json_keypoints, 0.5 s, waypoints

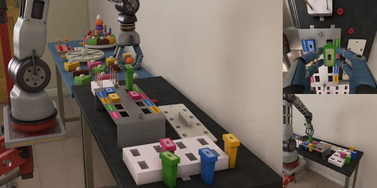R 678 93 203, 0 0 -100, 100 0 0, 28, tips 18 -22 147, 18 22 146, -18 21 146, -18 -23 146. Camera 222 -1509 698, 28 89 -35, 95 -31 -1
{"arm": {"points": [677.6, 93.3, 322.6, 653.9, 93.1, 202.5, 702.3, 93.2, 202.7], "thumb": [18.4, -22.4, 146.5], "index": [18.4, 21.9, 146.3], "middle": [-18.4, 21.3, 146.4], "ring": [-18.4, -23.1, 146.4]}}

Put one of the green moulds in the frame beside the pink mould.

{"arm": {"points": [677.4, 93.8, 278.3, 661.1, 93.5, 158.3, 694.9, 93.8, 158.4], "thumb": [18.4, -9.3, 141.9], "index": [18.4, 3.8, 140.2], "middle": [-18.4, 3.2, 139.1], "ring": [-18.4, -4.9, 140.0]}}
